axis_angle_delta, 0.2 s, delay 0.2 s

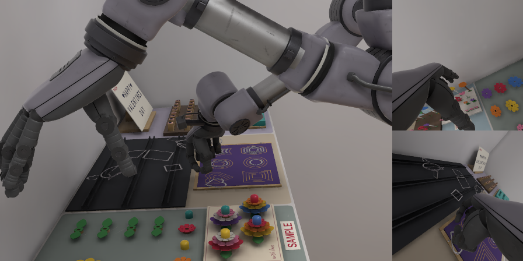R 191 -315 27, -3 6 -100, 24 -97 -6, 0, tips 15 37 108, 22 56 110, 5 43 74, -11 40 66, -27 37 60. L 394 281 283, 0 0 -100, -100 0 0, 96, tips 15 12 123, 26 -105 124, 5 -106 125, -16 -106 122, -40 -102 103. Base. Camera 315 870 500, -9 -95 -30, -99 12 -7

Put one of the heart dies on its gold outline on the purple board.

right position: -1.5 -1.0 -0.7; rotation: -0.11 -0.09 0.99 24.9; thumb: 0.0 0.0 0.0; index: -0.1 0.0 0.0; middle: 0.0 0.0 0.0; ring: 0.0 0.0 0.0; little: 0.0 0.0 0.0
left position: 0.0 0.0 0.0
base: 0.0 0.0 0.0
